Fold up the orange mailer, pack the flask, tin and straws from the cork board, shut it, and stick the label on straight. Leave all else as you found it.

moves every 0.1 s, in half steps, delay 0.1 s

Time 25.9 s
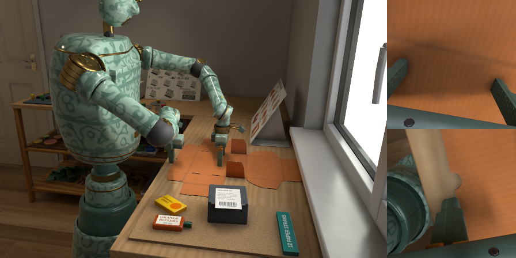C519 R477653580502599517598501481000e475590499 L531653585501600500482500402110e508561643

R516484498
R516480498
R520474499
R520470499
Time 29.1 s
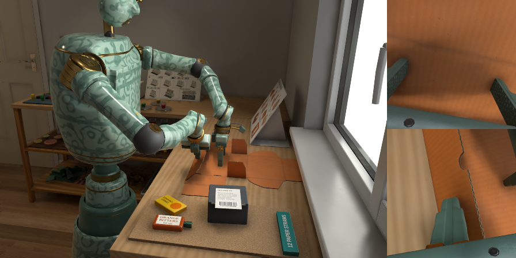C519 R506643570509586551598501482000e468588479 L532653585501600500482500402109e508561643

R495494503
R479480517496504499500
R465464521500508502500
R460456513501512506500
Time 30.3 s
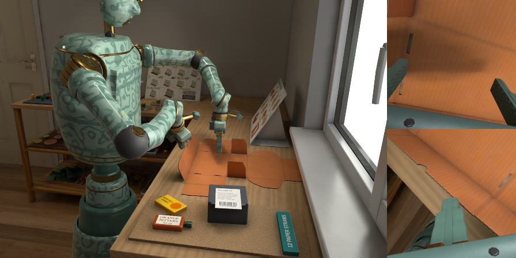C519 R488628559516582555551540424000e455585461 L528639595499599488497487401110e504551662

R491504450517574537500 L471442577471462508500
R491504452519574537500 L465448578471462508500
R491506450519574535500 L457466579471462508500
R491506450517572535500 L448488580471462508500
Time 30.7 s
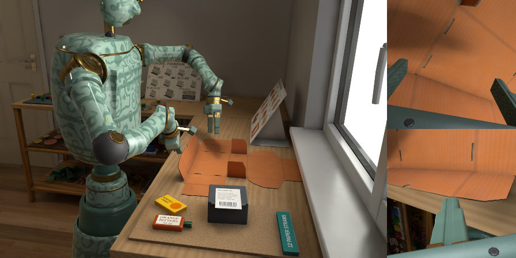C519 R486629547525580554484559421000e442585453 L519628614502593464529465411110e486548688

R491506450517572537500 L445504579471462506500
R491506448519574537500 L442510581471462506500
R489506450519574535500 L441512577471464506500
R491506452518568533500 L446512571475466505500
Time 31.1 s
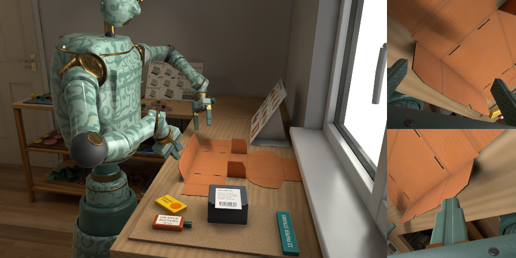C519 R484630536532581550432556453000e430584447 L507630632511583446553449433110e459551705

R494504469511542522500 L467508546485478504500
R497500490503514506500 L490504515
hold
hold
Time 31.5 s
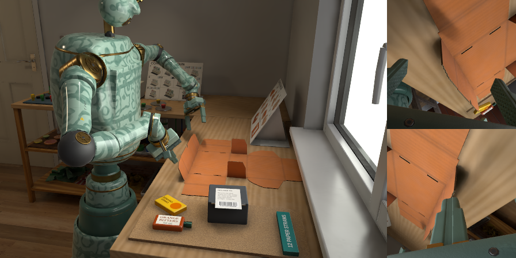C519 R484630533533581548423553464000e427582445 L504631635513581443558447438110e450550708

hold
hold
R500500500500500500540 L500500500500500500460
R500500500500500500540 L500500500500500500460
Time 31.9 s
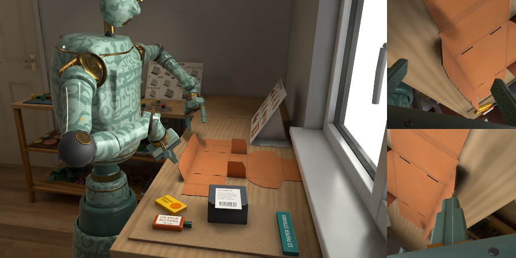C519 R484630533533581548423553464012e427582445 L504631636513581443558447438099e450550708

R500500500500500500532 L500500500500500500460
L500498500500500500475
hold
hold
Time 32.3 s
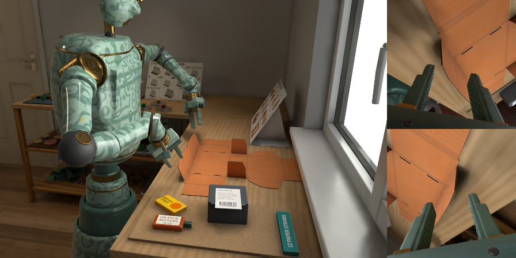C519 R484630533533581548423553464044e427582445 L504631636513581443558447438044e450550708

R501508506497500494500 L495510493499498494500
R504524513494498483500 L490526484501496482500
R507536519493498481500 L489536476501494480500
R513540522491502489500 L498538471502494486500
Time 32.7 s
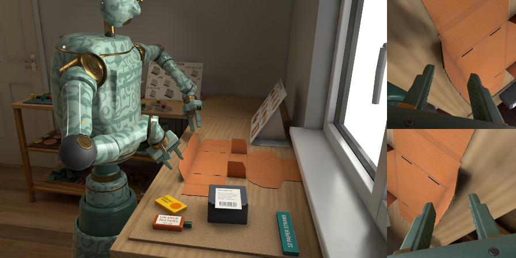C519 R485636536541579545429559461044e426587448 L503637632524579444554441440044e451551708

R519542523492504497500 L508540471505494495500
R521542521494504501500 L512542471506496499500
R516530518496504501500 L509532479506498499500
R505512509 L503512490
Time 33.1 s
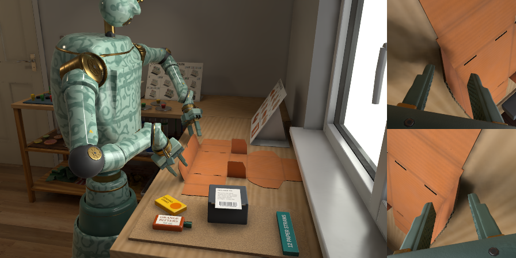C519 R489644540542581541428557460044e430596455 L505644626526581447555443439044e460555704

R500502502 L500500498
hold
hold
R512498500496502516460 L512498498508496515460e530492488
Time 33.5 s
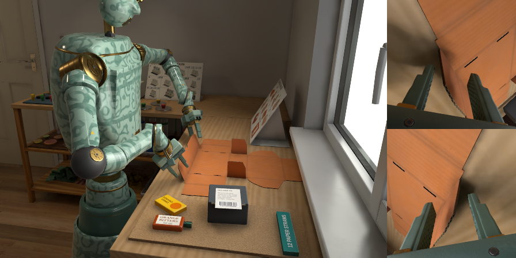C519 R489644540542581540428557460044e430596456 L505644626526581448555443439044e461555704

R524494499491506533460 L523496493518494529460
R532492500491506539470 L530494490521494535460
R530496500488502541500 L528492488523496536488
R531502498479492535500 L530492488529508526500
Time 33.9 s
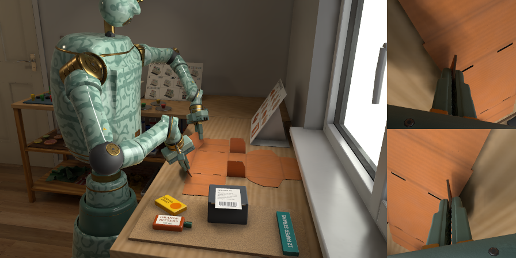C519 R496641541518592534414531459003e445593461 L511643624504593463568470433003e475553697

R532500502472478526500 L533492482532522517500
R533500509468462516500 L531494478534538503500
R530498514465452505500 L527496478532548488500
R524498517465450493500 L519496476529550480500
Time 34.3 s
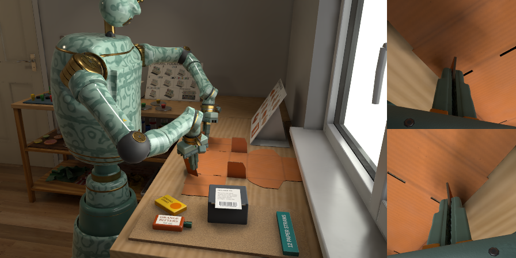C519 R502641542503598520427515434003e462589471 L516642620495598481548486413003e489550685

R522500519464448485500 L516496474526554473500e543486450
R519502521466446481500 L512498473522554471500e534488456
R519506523470446482500 L510500471520554473500
R517510523474446482500 L508500471518556474500
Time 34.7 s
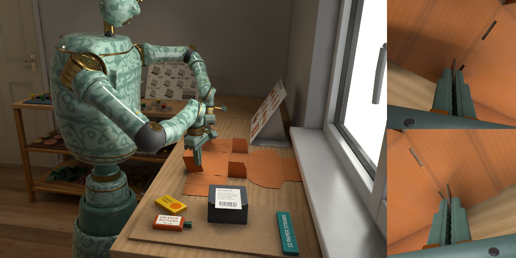C519 R506639548510599503463507407003e470586481 L518641614508600494506494400002e496548676

R515514524478442485500 L504500468515560478500
R511516526483438490500 L500500470512562484500
R509518525487436494500 L496502469510564489500
R502518527490434497500 L492502471507566495500
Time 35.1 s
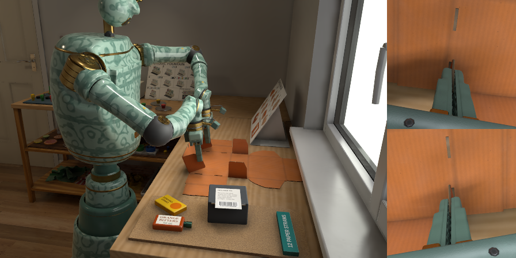C519 R507639555515599495506494400003e475584489 L518642607516599501462507408003e501548668

R498518526492432497500 L488500470503568496500e508494485
R492518525492430499500 L482500471500570498500e503498494
R488518525492428499500 L475500474500572498500e495516507
R481516524494428501500 L471502478500574500500e492524515
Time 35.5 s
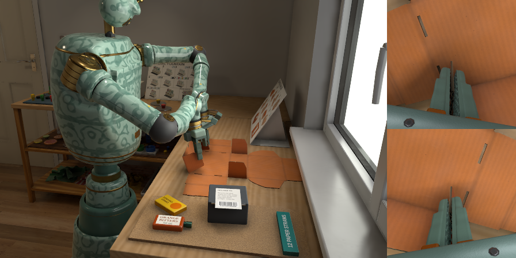C519 R506641561517598495551487415003e476585494 L514643602518598502424515436005e504548662

R477510519492432503500 L470500484502570500500e494514511
R475510517492430503500 L467502487502570502500
R476510515492436501500 L469502490502566502500
R483508508496458501500 L476500497499546504500
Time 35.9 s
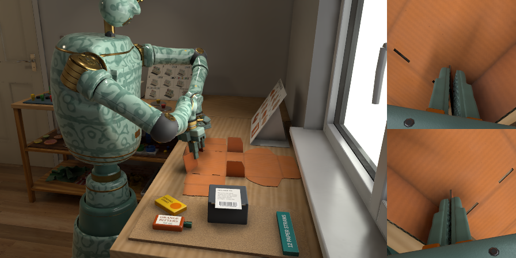C519 R501642566517598496584483448003e477585498 L508643598519598500404518478008e505550659

R497506495500486500500 L492498503494516503500
R512502484506522497500 L511496510489478505500
R522500473511550495500 L522494515485450504500
R525498469513564496500 L526494520483438506500
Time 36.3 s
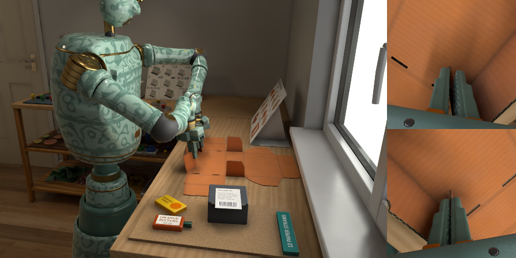C519 R503642564516599496572486432002e477585497 L511643599519598499410517459007e504550661

R525498469513564496500 L525494522483436506500
R523498467513566494500e488508472 L525496526483434506500
R519498464511566491500e486510472 L523496525485434506500
R513500461511568491500 L516496529485434508500
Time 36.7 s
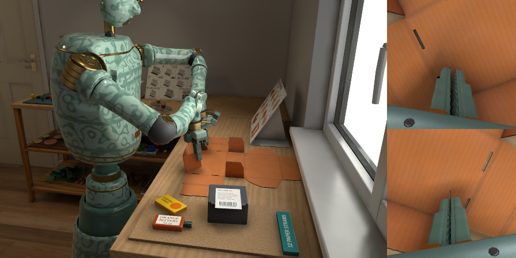C519 R507641559515599498535492407002e475586492 L517642603520598498437511423004e501551667

R508500461509566491500 L511496534487434508500
R504502460509566493500 L509498536487434508500
R503502462507562493500 L507498533487438508500
R504502474503538494500 L503498523489460507500
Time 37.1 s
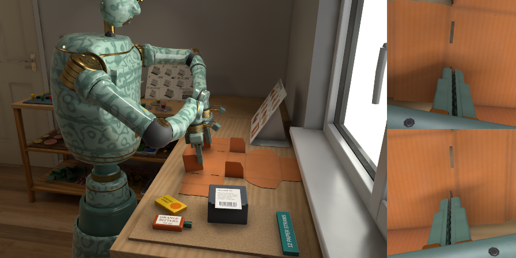C519 R508640551515599499486501401002e472586485 L520642610520598498481502402002e498552673

R502502488499514494500 L497498508495486507500
L496498501
hold
R500500500500500500500 L500498500500500500500
hold
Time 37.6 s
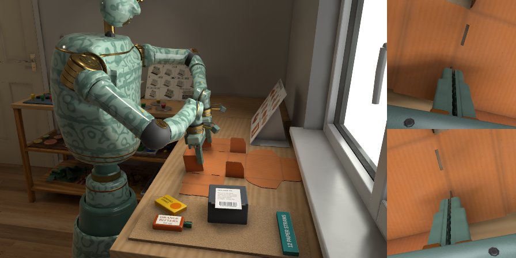C519 R508640550515599499480502402002e472586484 L520642611519598498488501401002e497552674

R498500500
L498500500
R498500500500500500526 L498500500500500500526
hold
hold
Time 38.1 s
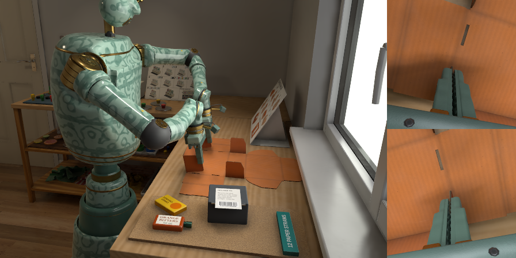C519 R508640550515599499480502402028e472586484 L520642611520598499488501401028e497552674

hold
R500496500 L498496500
R496474497496500497500 L492472499497502504500
R490444497495500495500 L488440502497502506500
